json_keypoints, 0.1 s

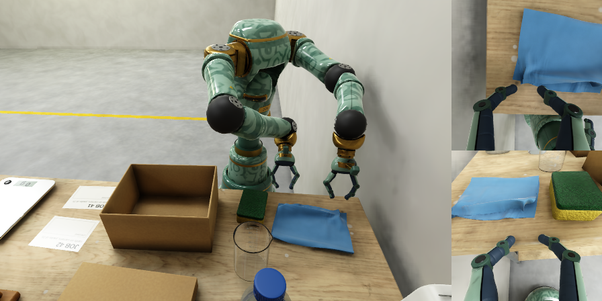R 359 -202 22, 56 -59 -58, -72 -69 0, 27, tips 0 -19 97, 0 18 97. L 491 -158 54, 24 -26 -93, -72 -69 0, 23, tips 0 18 96, 0 -16 96. Camera 681 -649 490, -66 51 -55, 62 78 -2
{"right": {"points": [291.2, -130.8, 91.1, 375.8, -185.7, 22.0, 342.0, -217.9, 22.0], "thumb": [0.0, -19.1, 96.9], "index": [0.0, 18.5, 96.9]}, "left": {"points": [462.0, -126.8, 165.7, 475.8, -172.8, 53.7, 506.7, -143.3, 53.5], "thumb": [0.0, 17.6, 95.8], "index": [0.0, -16.1, 95.6]}}

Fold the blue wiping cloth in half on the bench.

{"right": {"points": [291.4, -130.9, 91.2, 375.9, -185.8, 21.9, 341.9, -218.1, 21.9], "index": [0.0, 18.1, 97.4]}, "left": {"points": [465.7, -125.5, 142.5, 487.9, -174.0, 33.6, 512.9, -150.2, 33.6], "thumb": [0.0, 9.4, 93.5], "index": [0.0, -5.6, 92.8]}}
